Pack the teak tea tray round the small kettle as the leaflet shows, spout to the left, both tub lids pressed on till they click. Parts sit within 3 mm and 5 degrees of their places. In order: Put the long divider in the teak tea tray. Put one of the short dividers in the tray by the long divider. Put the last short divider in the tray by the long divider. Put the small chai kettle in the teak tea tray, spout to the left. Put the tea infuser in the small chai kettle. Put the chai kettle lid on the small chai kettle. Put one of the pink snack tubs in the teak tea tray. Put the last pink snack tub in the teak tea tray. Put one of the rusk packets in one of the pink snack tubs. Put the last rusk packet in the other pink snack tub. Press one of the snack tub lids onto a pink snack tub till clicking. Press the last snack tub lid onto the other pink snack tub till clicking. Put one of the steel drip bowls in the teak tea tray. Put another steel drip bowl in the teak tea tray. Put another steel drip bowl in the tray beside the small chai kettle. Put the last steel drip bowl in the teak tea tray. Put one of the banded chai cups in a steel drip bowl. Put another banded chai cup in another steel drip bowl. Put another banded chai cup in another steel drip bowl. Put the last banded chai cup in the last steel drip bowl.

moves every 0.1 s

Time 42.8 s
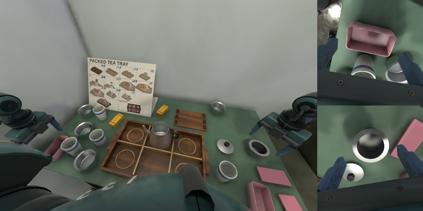C543 R607612308500600499548499412088e631542239 L385613311500600499510501599110e369524247

R501528499
R501521500
R500512500
R500504500500500500483
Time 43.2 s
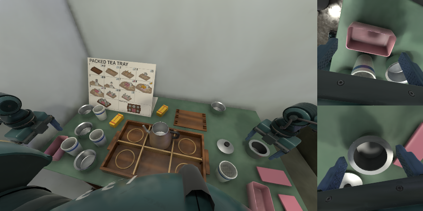C543 R607621308500600499548499412088e631545241 L385613311500600499510501599110e369524247

hold
hold
hold
R500498500
R500491500
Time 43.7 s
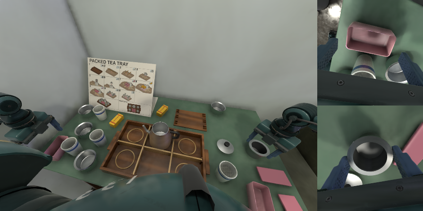C543 R608621308500600499548499412075e631545240 L385613311500600499510501599110e369524247

R496482500500499500500
R480472503500496500500
R462466505500492500500e497487514
R448468508500488500500
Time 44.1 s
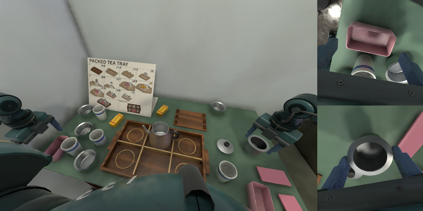C543 R600611309500600500553499415075e630542243 L385613311500600499510501599110e368524247

R441473508500486500500
R438478508500486500500
R438480508500486500500
R437481509499486500500
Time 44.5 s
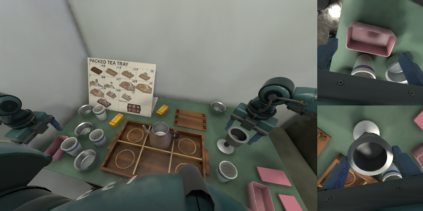C543 R575601313501600500569499427075e624539257 L385613311500600499510501599110e369524247

R437480509500486501500e472489543
R437480509500486501500e468488542
R438480509500485501500e463489541
R437482508500485500500e458491540
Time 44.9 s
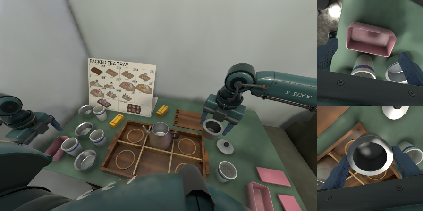C543 R549593316501600499582499443075e611535275 L385613311500600499510501599110e368524247

R437482508500486500500e454490537
R436484509500486500500e452491533
R437488509500486501500e447493530
R438493509501486501500
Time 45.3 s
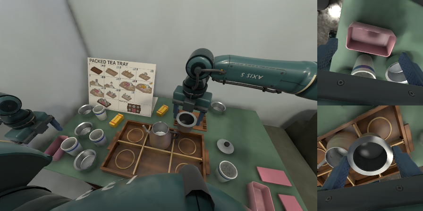C543 R523586320501600499592499461075e590531290 L385613311500600499510501599110e369524247

R441497508501486501500
R453500506500489500500
R468501504500493500500
R485502502
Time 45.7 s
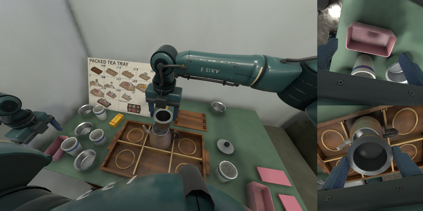C543 R503585323501600499597499476075e572530296 L385613311500600499510501599110e369524247

R495501501501499501500
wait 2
R501500500
hold
R501500500
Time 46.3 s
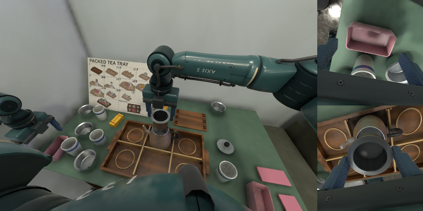C543 R502586323500600500597500477075e571531296 L385613311500600499510501599110e369524247

R502500500
hold
hold
hold
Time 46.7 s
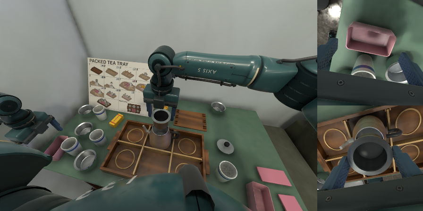C543 R502586323500600500597500477075e572531296 L385613311500600499510501599110e369524247

R499514500500499500500
R499527499
R500534499
R500532500
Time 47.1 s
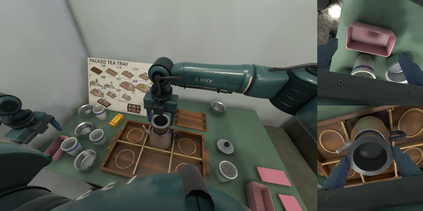C543 R502595323501600500598499478075e572535297 L385613311500600499510501599110e369524247

R500528500
R500524500
R500517500
R500510500
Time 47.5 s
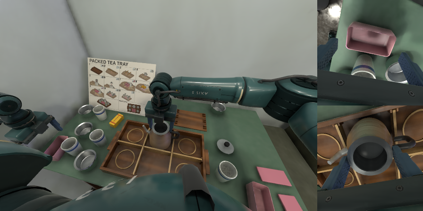C543 R502605323500600500598500478075e571540297 L385613311500600499510501599110e369524247

hold
R500501500500500500510
hold
hold
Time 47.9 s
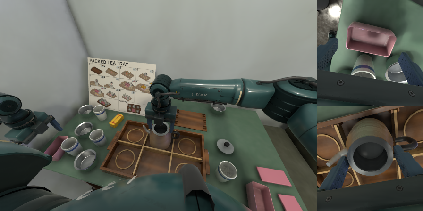C543 R502606323500600500598500478081e571541297 L385613311500600499510501599110e369524247

hold
R501498500
R501491500
R504484500
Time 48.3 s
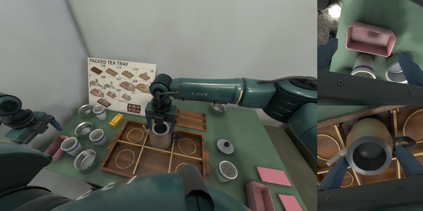C543 R502604323500600500598500478085e571540297 L385613311500600499510501599110e369524247

R522483498
R543487496500501500460
R557493495500502500460
R560499494499502500460
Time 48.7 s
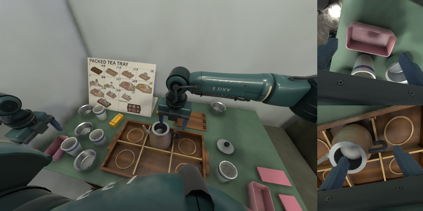C543 R517599321500600500597500477075e585537293 L385613311500600499510501599110e368524247

R561506494499501500467
R561511494500501499500
R560516494500501499500
R559518494499502500500
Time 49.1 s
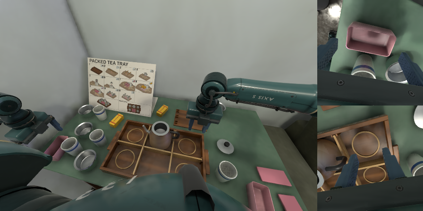C543 R539602319500600500597500475044e605539281 L385613311500600499510501599110e368524247

R558520495
R558520494500501500500e531505465
R556519494500501499500e527503466
R551516495500502499500e522503469
